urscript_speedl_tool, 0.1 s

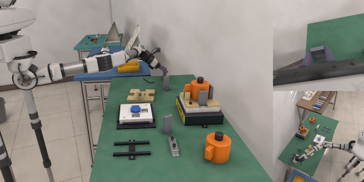R 174 497 1436, 76 64 8, 11 -1 -99, 35. Base. Camera 559, -1 41 91, 100 4 0

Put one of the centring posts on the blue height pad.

speedl(in_tool([0.084, 0.000, -0.069, 0.00, 0.00, 0.00]), a=5)
rq_move(195)
set_base([0.000, 0.000, 0.00])
